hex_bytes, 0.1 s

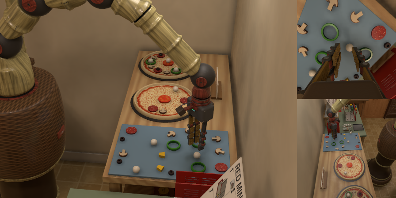R 173 967 1160, 0 100 0, 51 0 -86, 31. Base. Camera 1042, 0 56 83, 100 0 0

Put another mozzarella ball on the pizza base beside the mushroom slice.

7EC82483F800800800C33800800800
